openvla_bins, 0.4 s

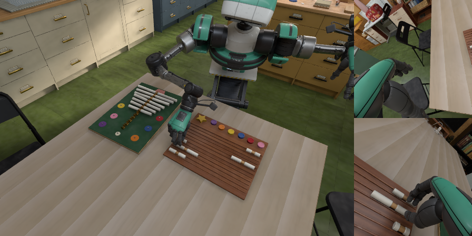R 16 97 903, -5 77 64, -53 52 -67, 17, tips 15 31 125, 24 63 126, 6 63 126, -10 40 66, -22 39 59. L 595 -116 763, -2 71 70, 8 -70 71, 96, tips 15 12 123, 21 -106 124, 4 -106 125, -13 -107 122, -28 -104 102. Base. Camera 760, 2 -71 -70

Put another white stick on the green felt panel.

127 144 143 128 128 128 54 128 128 128 128 128 128 128 128 128 128 128 128 128 128 128 128 128 128 128 128 128 255 128 128 128 128 128 128 128 128 128 128 128 128 128 128 128 128 128 128
